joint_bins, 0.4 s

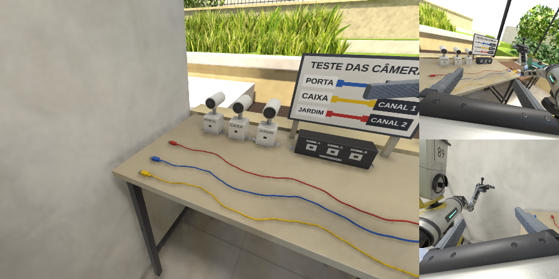R joints 39 40 14 111 -47 91 -29, 337 -206 372, -5 100 -7, 100 5 4, 110. L joints -13 50 62 121 -45 81 -33, 301 332 333, 52 -85 -7, -85 -52 2, 110. Torso joints 385. Base. Camera 130 7 443, 86 6 -50, 8 -100 0

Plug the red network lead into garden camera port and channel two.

128 128 129 129 129 128 129 255 128 128 129 128 128 129 128 255 128 219 122 100
